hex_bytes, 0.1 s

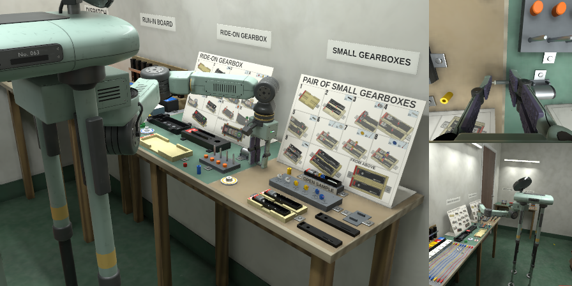R 144 606 1351, -6 100 6, -64 -8 76, 33. Base. Camera 628, 0 37 93, 100 1 0

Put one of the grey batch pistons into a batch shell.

8107FA765800800800C2F800800800
